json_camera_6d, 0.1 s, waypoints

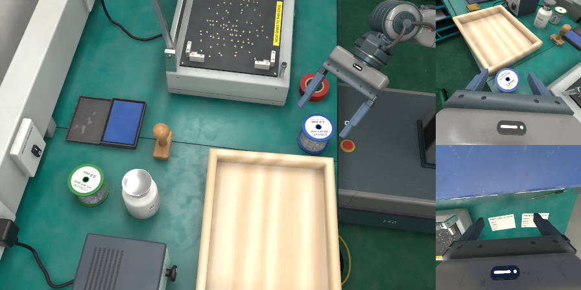R -52 -643 1088, -2 49 87, 13 -86 49, 110. L 200 -54 869, -55 80 24, -73 -60 32, 87. Camera 808, 3 -49 -87
{"right": {"position": [-0.052, -0.643, 1.088], "rotation": [-0.992, -0.120, 0.042, 0.126, -0.861, 0.493], "gripper": 0.110}, "left": {"position": [0.200, -0.054, 0.869], "rotation": [-0.397, -0.001, -0.918, -0.735, -0.599, 0.318], "gripper": 0.087}}

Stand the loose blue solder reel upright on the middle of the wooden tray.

{"right": {"position": [-0.052, -0.642, 1.087], "rotation": [-0.992, -0.121, 0.041, 0.125, -0.861, 0.492], "gripper": 0.110}, "left": {"position": [0.196, -0.041, 0.885], "rotation": [-0.402, 0.003, -0.916, -0.729, -0.606, 0.318], "gripper": 0.079}}
